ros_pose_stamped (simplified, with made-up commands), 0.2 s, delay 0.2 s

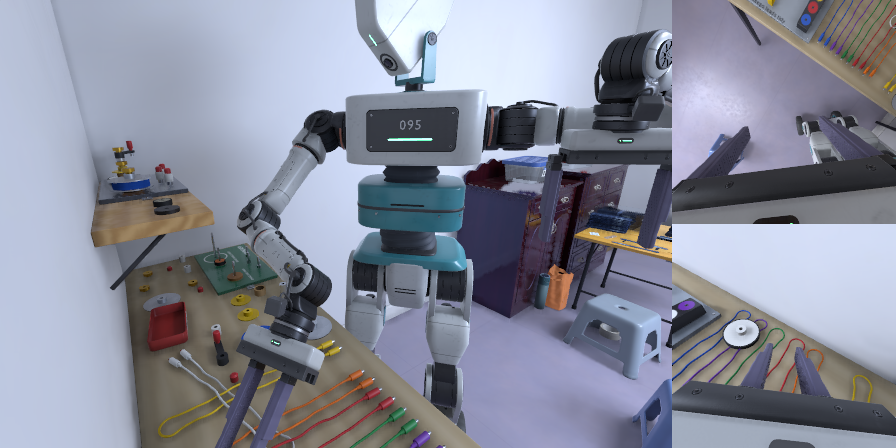R 663 -184 71, 74 -18 -65, -23 -97 0, 41. L 349 311 319, 0 0 -100, 0 -100 0, 128. Base. Camera 935 51 515, -91 -27 -32, -28 96 -3
right_pose: {position: {x: 0.6626, y: -0.1843, z: 0.0711}, orientation: {x: 0.902, y: -0.106, z: 0.415, w: 0.051}}
right_gripper: {position: 0.0408}
left_pose: {position: {x: 0.3494, y: 0.3111, z: 0.3186}, orientation: {x: -1.000, y: 0.000, z: 0.000, w: 0.000}}
left_gripper: {position: 0.1280}
base: {forward: 0.0000, left: 0.0000, turn_left: 0.000}

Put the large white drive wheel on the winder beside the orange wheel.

right_pose: {position: {x: 0.7258, y: -0.1124, z: 0.0626}, orientation: {x: 0.906, y: -0.018, z: 0.422, w: 0.007}}
left_pose: {position: {x: 0.3495, y: 0.3112, z: 0.3185}, orientation: {x: -1.000, y: 0.000, z: 0.000, w: 0.000}}
